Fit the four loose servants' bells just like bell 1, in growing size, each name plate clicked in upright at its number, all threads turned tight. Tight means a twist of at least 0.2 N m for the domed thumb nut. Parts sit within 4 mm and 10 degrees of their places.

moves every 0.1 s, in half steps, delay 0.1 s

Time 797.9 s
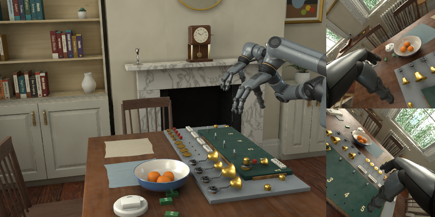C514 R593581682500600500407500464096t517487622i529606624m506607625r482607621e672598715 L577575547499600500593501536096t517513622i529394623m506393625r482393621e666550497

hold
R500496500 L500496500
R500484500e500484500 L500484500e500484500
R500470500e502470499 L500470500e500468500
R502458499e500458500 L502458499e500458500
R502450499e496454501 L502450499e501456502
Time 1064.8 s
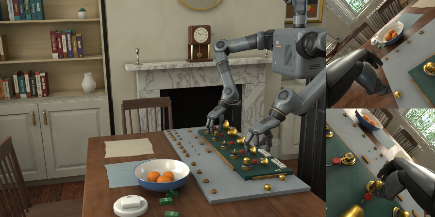C514 R567641680500600500415500447032t517522624i526571625m506571625r487540564e589533761 L590619548501600498598500520063t517493624i527414625m506413625r487460567e683515556

R499500504500394500500
R499500504499394498500
R499500502499394498500
R497500503500394500500
R496500501500394500500
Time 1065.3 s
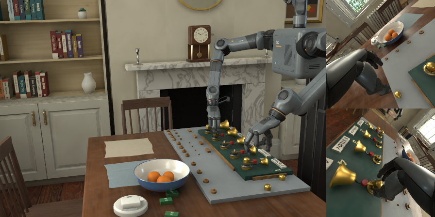C514 R568641681500600501498501400032t517523624i526571625m506571625r487540566e590533764 L590619549501600498598500520063t517493624i527414625m506413625r487460567e683515556

R498500501499394498500
R498498499499394498500
R498498499502394499500
R498500499502394499500
R497500497500394500500
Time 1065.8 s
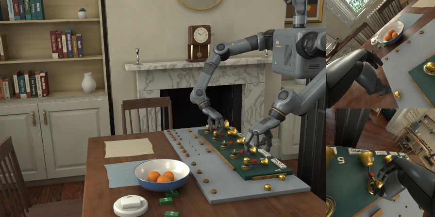C514 R567641682500600500583501445032t517523624i526571625m506571625r487540566e586539745 L590619548501600498598500520063t517493624i527414625m506413625r487460567e683515556

R497502497500394500500
R497504497502400499500
R499504496502412501500
R499502498502434501500
R499500498502466499500
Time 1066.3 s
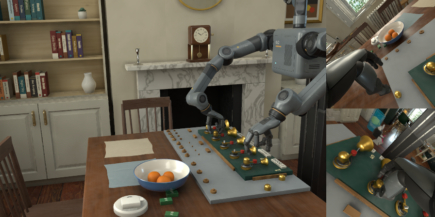C514 R566642682499600500594500534032t517523624i526571625m506571625r487540566e588542722 L590619548501600498598500520063t517493624i527414625m506413625r487460567e683515556

R500500500500490500500
hold
hold
Rt500504500i499494499m500494499
Rt500505500
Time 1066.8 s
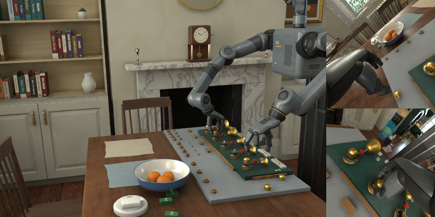C514 R566642682499600500588500548032t517523624i526571625m506571625r487540566e588542719 L590619549501600498598500520063t517493624i527414625m506413625r487460567e683515556

R500500500500502500500i499494500m500494500
Rt500504500i500496500m500499500
R500500500500506500500t500504500i500501500m500501500
R500500500500512500500t500500499i500499500m500498500
R500500500500532500500t501509498i500494499m500493498r500500499
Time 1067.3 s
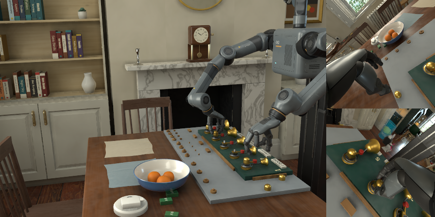C514 R566642682499600501589500546022t517527624i525565625m506567625r487540566e588542719 L590619548501600498598500520063t517493624i527414625m506413625r487460567e683515556

R501500502500556500500t502518494i499488497m500488496r500500497
R501500502500578500500t503525491i499486495m500486494
R501500502498596501500t502521493i499488496m500488495r500500497
R501500502498604501500t503523492i499488496m500488495r500500497
R500500500500604500500
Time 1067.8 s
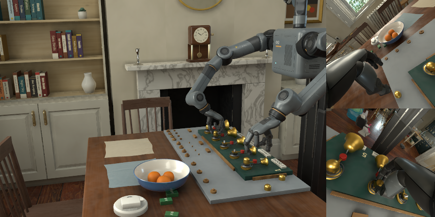C514 R567642682499600501599501489018t517530623i525564624m506564625r487540563e586543732 L590619548501600498598500520063t517493624i527414625m506413625r487460567e683515556

R500500500500604500500r500500497
R500500500498604501500r500500497
R500500500498604501500
R500500500499604502500r500501498
R499500498499604502500
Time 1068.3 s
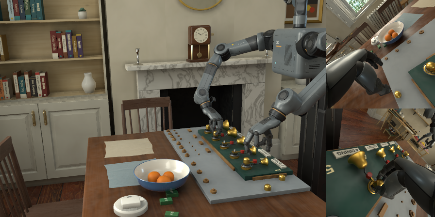C514 R567642682501600501545501411018t516530623i525564624m506564625r487541559e589540758 L590619548501600498598500520063t517493624i527414625m506413625r487460567e683515556

R499500498498604501500
R499500496500604500500r500501499
R499500496500604500500e486466479
R499500496501604502500
R498500499501604502500e487502466
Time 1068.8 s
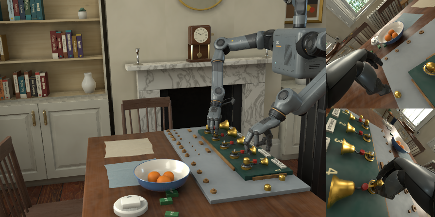C514 R568642681501600500450500414018t516529623i525563624m506564624r487542557e589531763 L590619549501600498598500520063t517493624i527414625m506413625r487460567e683515556

R498500499501604502500
R498500499502604501500e492538453
R498500499502604501500
R498500499502604501500e499552449
R498500499502604499500
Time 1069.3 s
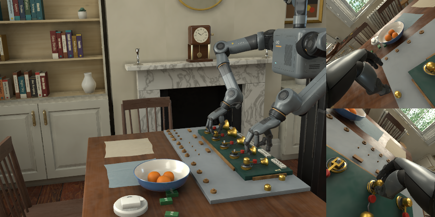C514 R567642680501600499400500495018t516529623i525563624m506564624r487542557e587538753 L590619548501600498598500520063t517493624i527414625m506413625r487460567e683515556

R498500499502602499500e509556448
R498500501501590502500
R500500500501574502500e511536462
R500500500502542499500t505523492r500501499
R500500500502514499500t505520494i499490497m500490496
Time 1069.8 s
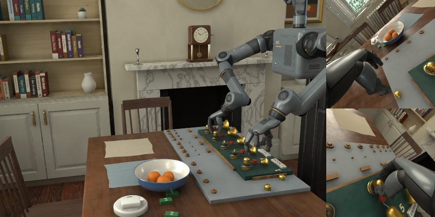C514 R567642680500600499433500574018t516529623i525563624m506564624r487542557e589551741 L590619548501600498598500520063t517493624i527414625m506413625r487460567e683515556

Rt504518494i499491497m500491496
Rt503516496i499492498m500492497
Rt502512497i499494498m500494498
R500498500500498500500t501504499i500498499m500498499
R500498500500492500500t500499500i500501500m500501500
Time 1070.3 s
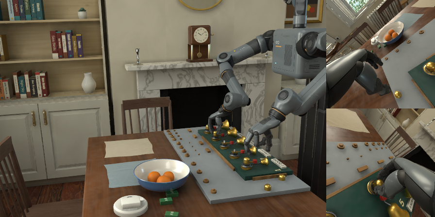C514 R567642681500600500438500578018t517529623i525564625m506564625r486543556e590552740 L590619549501600498598500520063t517493624i527414625m506413625r487460567e683515557

R500496500500474500500t500499500i500501500
R500492500498454501500t500498500i500501500m500502500
R502494499498428501500t500498500i500502500m500502500e487454537
R502498501500404500500t500496500i500505500m500505500r500499502
R502498501500396500500r500498505e493444551
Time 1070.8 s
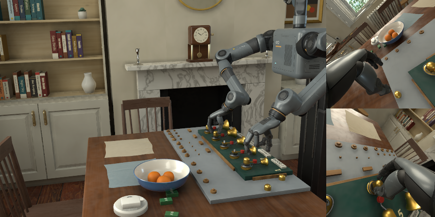C514 R567641680500600499415500552024t517526623i525566625m506567625r486543556e588547745 L590619548501600498598500520063t517493624i527414625m506413625r487460567e683515557

R502500501500394500500r500497506
R502500501500394500500r500498507e501444551
R502500501499394498500t499500500r500499505
R501498502498394499500r500500504e510464545
R499500502498392499500
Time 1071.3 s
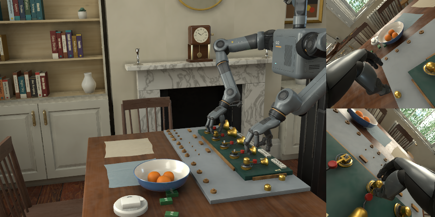C514 R567641680500600501410500456031t517523623i526570625m506571625r487540564e587532758 L590619548501600498598500520063t517493624i527414625m506413625r487460567e683515557

R499500502499392498500
R499500504499394498500
R498500507499394498500
R497502505500394500500
R497500503499394498500
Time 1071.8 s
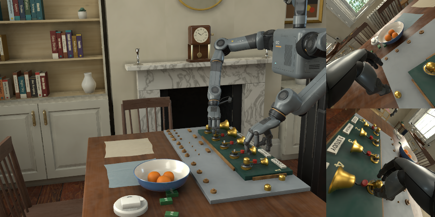C514 R568641681500600501490501400031t516523623i526570625m506571625r487540566e590534765 L590619548501600498598500520063t517493624i527414625m506413625r487460567e683515557

R496500501499394498500
R495498497499394498500
R497498497500394500500
R497498497500394500500
R498500499502394499500
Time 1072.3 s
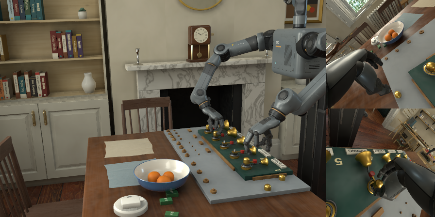C514 R567641682499600500579501439031t516523623i526570625m506571625r487540566e587541748 L590619548501600498598500520063t517493624i527414625m506413625r487460567e683515557

R497502497502394499500
R498504494502398499500
R498504494502408499500
R499504496500424500500
R499502498501456502500
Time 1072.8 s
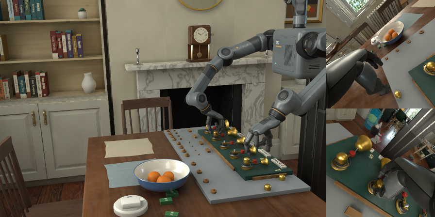C514 R566642682500600501595500530031t516523623i526570625m506571625r487540566e588544724 L590619548501600498598500520063t517493624i527414625m506413625r487460567e683515557

hold
R500500500500498500500
hold
R501500498
hold
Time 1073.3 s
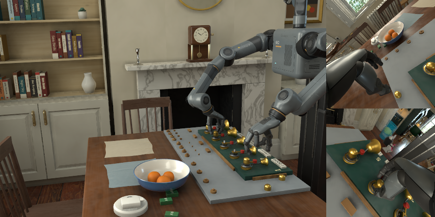C514 R566642682499600500587500548031t516523623i526570625m506571625r487540566e588544720 L590619549501600498598500520063t517493624i527414625m506413625r487460567e683515557

hold
hold
R502500499
hold
hold
hold
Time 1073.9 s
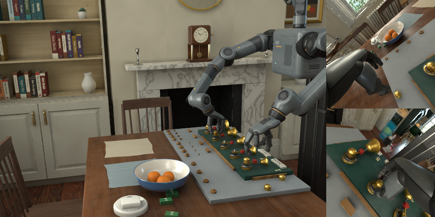C514 R567642681499600501588500548031t516523623i526570625m506571625r487540566e588544720 L590619548501600498598500520063t517493624i527414625m506413625r487460567e683515557

Rt500505500i500495500m500494500
R500500500500502500500
Ri500495500m500494500
R500500500500502500500t500504500i500495500m500494499
R500500500500504500500t500499500i500499500m500494500
R500500500500512500500t501504499i500497499m500497499
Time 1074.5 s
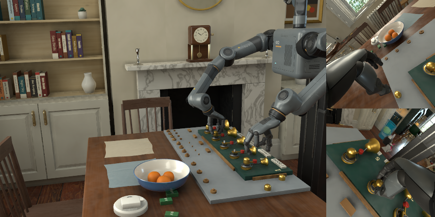C514 R567642681499600501588500547021t516527624i525565625m506564625r487540566e588544720 L590619548501600498598500520063t517493624i527414625m506413625r487460567e683515557

R500500500500532500500t502514496i499493498m500494497r500500498
R501502502500556500500t503524492i499489496m500490494r500500497
R501502502500578500500t503525491i499488496m500488494
R501500502498596501500t503525491i499487496m500488495r500500497e489492577
R502500501498604501500r500500497
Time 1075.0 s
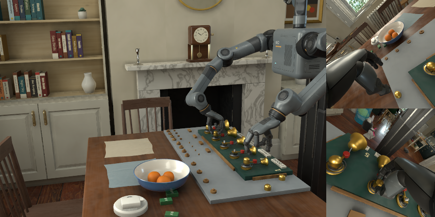C514 R567643681499600501600501499017t517529623i525564624m506563624r487540564e587545728 L590619548501600498598500520063t517493624i527414625m506413625r487460567e683515557

R502500501500604500500t503524492
R502500501500604500500r500500497
R504500501498604501500
R504500501498604501500
R504500501498604501500r500501498
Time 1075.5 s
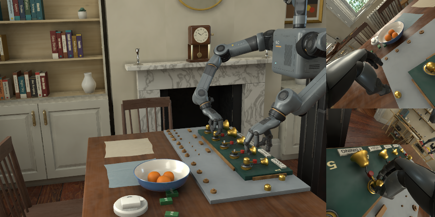C514 R567642681500600502554501416017t516529623i525564624m506563624r487540559e588541753 L590619548501600498598500520063t517493624i527414625m506413625r487460567e683515556

R504500499498604501500
R504500499498604501500
R505500497500604500500r500501499
R505498495500604500500e483460474
R503498495500604500500e482476463
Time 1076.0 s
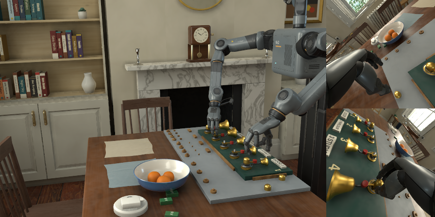C514 R567642681501600500458500409018t516529623i525563624m506563624r487542557e590533764 L590619549501600498598500520063t517493624i527414625m506413625r487460567e683515556

R503498495501604502500e490510470
R503498497501604502500
R503500497502602501500
R503500495502602501500e496550453
R501500496502604499500
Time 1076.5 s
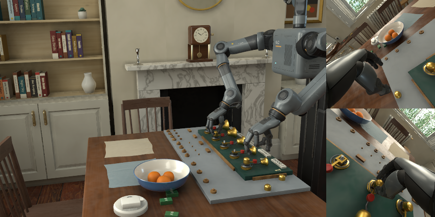C514 R567642681501600499401500485017t516529623i525563624m506563624r487542557e588537757 L590619549501600498598500520063t517493624i527414625m506413625r487460567e683515556

R501500496502604499500e505556447
R501498496502602501500
R501500496502590501500e512550449
R501500496502574499500
R501498496500544500500
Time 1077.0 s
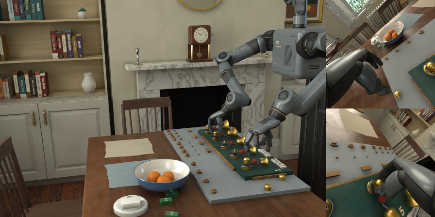C514 R567642681500600499428500570017t515529623i525563624m506563625r487542557e590552744 L590619548501600498598500520063t517493624i527414625m506413625r487460567e683515557

Rt505525491r500501499
hold
hold
hold
R501498496500498500500t503516495i499492497m500492497
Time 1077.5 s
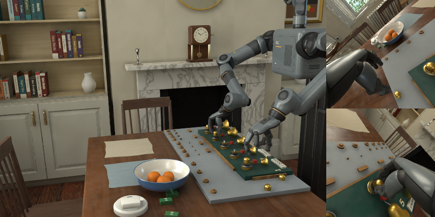C514 R567642681499600499438500578017t516529623i525564625m506563625r486543556e591555741 L590619549501600498598500520063t517493624i527414625m506413625r487460567e683515557

R501496498500494500500t501504499i500498499m500498499
R501494498500474500500t500499500i500501500m500501500
R501492498500452500500t499498500m500501500e489470520
R499492498500426500500t499498500i500501500m500501500e486454533
R501496498500404500500t500497500i500502500m500501499e487444547
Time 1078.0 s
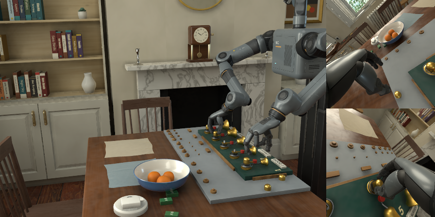C514 R567641680500600500419500559022t516527623i525566625m506566625r486543556e590552744 L590619548501600498598500520063t517493624i527414625m506413625r487460567e683515557

R502500499500396500500t500495500i500505500m500505499r500499503
R502500501499394498500t500496500m500506499r500499505e498446554
R503500503499394498500t500498500r500499505e501444551
R503500503498394499500m500501500r500499505e504448547
R501500502498394499500t501500500r500499505
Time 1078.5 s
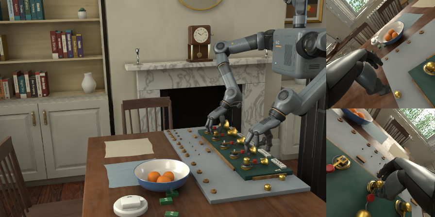C514 R568641680500600500406500465032t516523623i526571625m506572624r487542561e588537756 L590619548501600498598500520063t517493624i527414625m506413625r487460567e683515556

R499500502500394500500r500499504
R497500505500394500500r500499503
R499502504499396498500
R497500505499396498500
R497500505499394498500
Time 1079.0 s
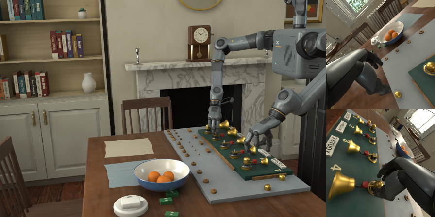C514 R568641681499600501480501402031t517523623i526571625m506571624r487540566e590532765 L590619548501600498598500520063t517493624i527414625m506413625r487460567e683515557

R494500502499394498500
R494500500499396498500
R496500499499396498500
R497498497500394500500
R497498497502394499500
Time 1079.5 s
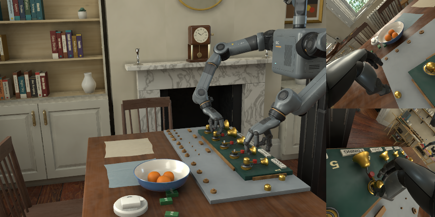C514 R568641682499600500572501431031t517523623i526571625m506571624r487540566e587539753 L590619548501600498598500520063t517493624i527414625m506413625r487460567e683515557

R497500497502394499500
R497502495500394500500
R497504495500398500500
R498504494502408499500
R498504494502424499500
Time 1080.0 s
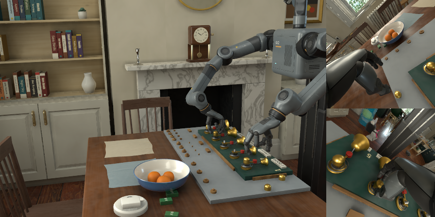C514 R567642682500600500597500523031t517523623i526571625m506571624r487540566e587543727 L590619548501600498598500520063t517493624i527414625m506413625r487460567e683515557

R501504496500456500500
hold
R499500498501500502500
hold
hold
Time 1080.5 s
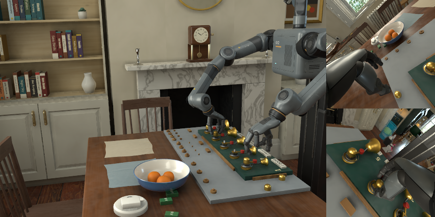C514 R567642681499600501588500548031t517523623i526571625m506571624r487540566e588543719 L590619548501600498598500520063t517493624i527414625m506413625r487460567e683515557

Rt500502500i500497500m500498500
R500500500t500504500i499495500m500496500
Ri499495500m500496500
R500500500500502500500t500503500i499494500m500495500e502510506
R500500500500506500500t500503500i499494499m500495500
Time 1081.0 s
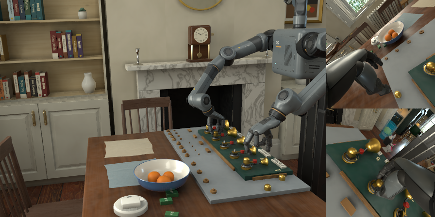C514 R566642681499600501588500548024t517526623i525566625m506567624r487540566e588543719 L590619548501600498598500520063t517493624i527414625m506413625r487460567e683515557

R500500500500512500500i500499499m500495500
R500500500500532500500i500496499m500499500
R500500500500556500500t501512497i499492498m500495498r500500498
R501502502500578500500t502521494i499487497m500491496r500500497
R501502502498596501500m500491496
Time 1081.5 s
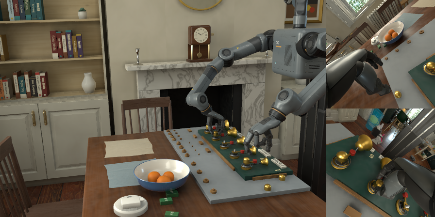C514 R567643681499600501599501517019t517528623i525564625m506564624r487540565e588545724 L590619548501600498598500520063t517493624i527414625m506413625r487460567e683515557

R501500502498602501500t503522493i499487496m500490496r500500497
R502500501498604501500t504524491i499485495m500489495r500500497
R502500499500604500500e507484597
R502500499500604500500r500500497
R502500499498604501500
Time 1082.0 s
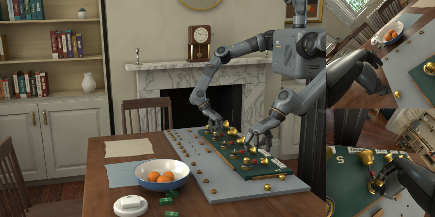C514 R567643681500600502569502428017t516529623i525563625m506563624r487540561e587544749 L590619549501600498598500520063t517493624i527414625m506413625r487460567e683515557

R502500499498604501500
R502500499498604501500r500501498
R502500499498604501500
R503500495498604501500
R503498495500604500500t505524492r500501499e475444459
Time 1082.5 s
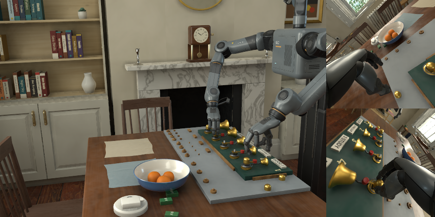C514 R567643681501600500477500403017t516529623i525563625m506563624r487541558e591537766 L590619549501600498598500520063t517493624i527414625m506413625r487460567e683515557

R501498496500604500500
R501498496502604501500e493516475
R501498498502602501500
R501500498502602501500t505526491i499488496m500491496r500501499e496548462
R501500498502604501500
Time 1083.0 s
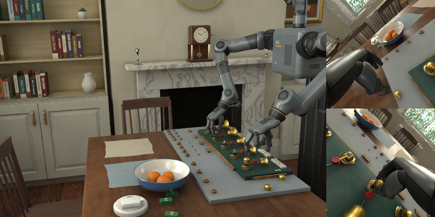C514 R567643681501600499406500466017t517529623i525563625m506562624r487542557e588535759 L590619548501600498598500520063t517493624i527414625m506413625r487460567e683515556

R501500496502604499500e500556444
R501500496502604499500
R501500496502600501500e508554442
R501500496502590499500
R501500496502574499500
